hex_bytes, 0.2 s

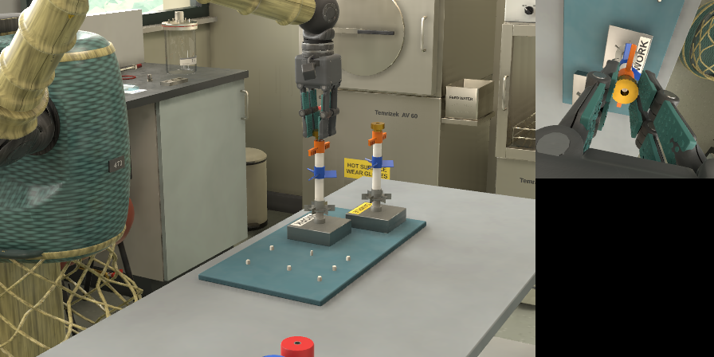R 99 383 1768, 2 100 0, -82 2 57, 23. Camera 627, 0 27 96, 100 1 0

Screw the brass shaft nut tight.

8008008007FF7FC824DFC
